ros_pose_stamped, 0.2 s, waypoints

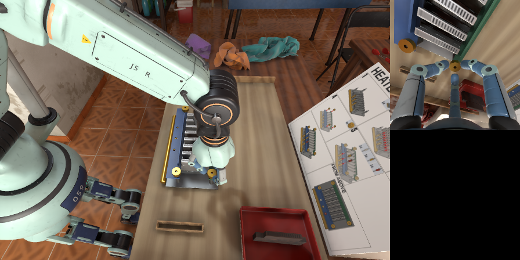R 505 -5 98, 1 0 -100, 100 -6 1, 27, tips 0 -22 147, 19 11 146, -19 10 147. Base. Camera 488 -250 566, -6 63 -77, 100 5 -3
pose: {position: {x: 0.5051, y: -0.0048, z: 0.0980}, orientation: {x: 0.730, y: 0.684, z: 0.002, w: 0.003}}
gripper: {position: 0.0271}
thumb: {thumb_x: 0.0000, thumb_y: -0.0216, thumb_z: 0.1468}
index: {index_x: 0.0188, index_y: 0.0105, index_z: 0.1465}
middle: {middle_x: -0.0187, middle_y: 0.0104, middle_z: 0.1470}
base: {forward: 0.0000, left: 0.0000, turn_left: 0.000}

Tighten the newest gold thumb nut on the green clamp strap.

pose: {position: {x: 0.5050, y: -0.0049, z: 0.0936}, orientation: {x: 0.695, y: 0.719, z: 0.000, w: 0.005}}
gripper: {position: 0.0269}
thumb: {thumb_x: 0.0000, thumb_y: -0.0217, thumb_z: 0.1468}
index: {index_x: 0.0183, index_y: 0.0100, index_z: 0.1465}
middle: {middle_x: -0.0190, middle_y: 0.0101, middle_z: 0.1470}
base: {forward: 0.0000, left: 0.0001, turn_left: 0.000}
